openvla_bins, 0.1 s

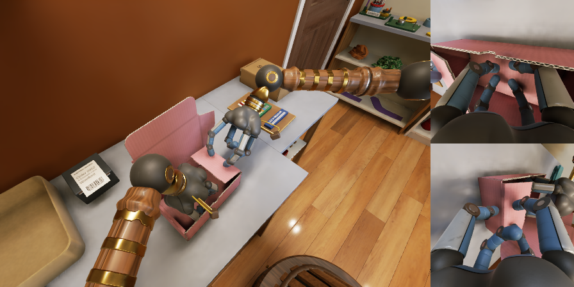R 30 44 658, -48 86 19, -86 -40 -33, 48, tips 0 -24 179, 43 0 179, -1 44 179, 25 0 113. L -45 161 637, 27 36 89, 11 91 -40, 34, tips 0 33 178, 21 0 180, 0 -20 180, -35 -1 179. Base. Camera 623, -1 -64 -77

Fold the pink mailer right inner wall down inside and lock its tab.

127 129 128 136 134 122 62 128 128 128 128 128 128 128 128 128 128 128 128 128 128 128 128 128 128 56 128 128 128 128 128 128 128 128 128 128 128 128 128 128 128
